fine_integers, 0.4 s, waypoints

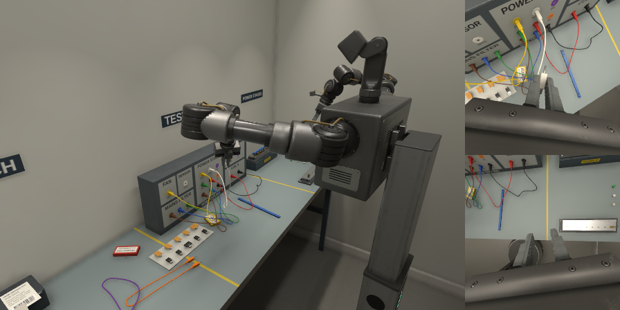R 435 -396 410, 38 20 -91, 34 -94 -6, 30. L 572 158 312, 37 -26 -89, -56 -83 1, 11. Base. Camera -231 964 807, 64 -68 -37, -73 -68 -2
43521,-39570,41028,-29003,-4840,-6231,2957,57224,15840,31165,28016,-8468,6615,1071,0,0,0

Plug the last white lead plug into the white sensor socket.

43547,-39589,40993,-29005,-4841,-6229,2957,61322,22019,27400,30105,-2021,7370,0,3,0,-2
